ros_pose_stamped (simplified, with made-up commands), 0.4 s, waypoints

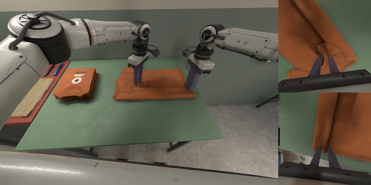R 528 -242 829, -18 -3 -98, 97 15 -18, 26. L 546 48 830, -10 4 -99, -91 40 11, 26. Base. Head 5 52. Camera 145 6 1237, 61 5 -79, 9 -100 0
right_pose: {position: {x: 0.5276, y: -0.2419, z: 0.8289}, orientation: {x: -0.650, y: -0.755, z: 0.067, w: 0.058}}
right_gripper: {position: 0.0264}
left_pose: {position: {x: 0.5461, y: 0.0477, z: 0.8301}, orientation: {x: 0.544, y: -0.837, z: -0.046, w: 0.030}}
left_gripper: {position: 0.0257}
base: {forward: 0.0000, left: 0.0000, turn_left: 0.000}
head: {pan: 0.086, tilt: 0.908}

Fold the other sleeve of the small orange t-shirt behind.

right_pose: {position: {x: 0.5475, y: -0.2402, z: 0.8339}, orientation: {x: -0.652, y: -0.758, z: -0.001, w: 0.001}}
left_pose: {position: {x: 0.5669, y: 0.0394, z: 0.8351}, orientation: {x: 0.545, y: -0.839, z: -0.001, w: 0.002}}
base: {forward: -0.0002, left: 0.0000, turn_left: 0.000}
head: {pan: 0.083, tilt: 0.908}
